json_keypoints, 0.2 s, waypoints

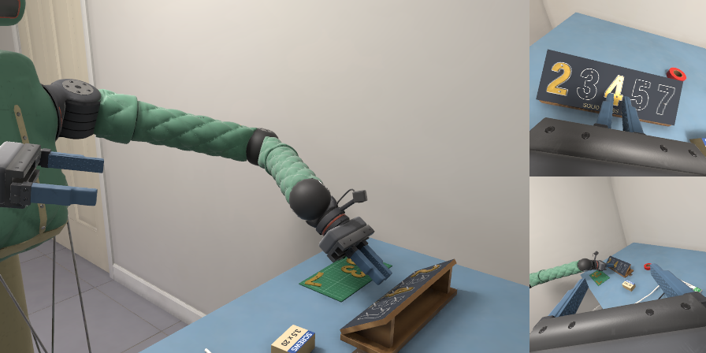R 647 -175 1155, 69 70 -19, 70 -71 -7, 110. L 925 249 892, 82 -16 -54, -19 -98 0, 16. Camera 1176 -594 1349, -50 82 -29, 86 52 -1
{"right": {"points": [563.7, -259.0, 1177.2, 601.6, -129.1, 1159.2, 692.3, -221.8, 1150.4]}, "left": {"points": [825.7, 268.3, 957.3, 921.1, 231.0, 892.2, 928.1, 266.3, 892.2]}}

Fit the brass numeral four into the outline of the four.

{"right": {"points": [563.8, -259.0, 1176.9, 601.7, -129.2, 1159.0, 692.4, -221.9, 1150.2]}, "left": {"points": [812.6, 270.9, 988.5, 908.0, 233.6, 923.5, 915.0, 268.8, 923.4]}}
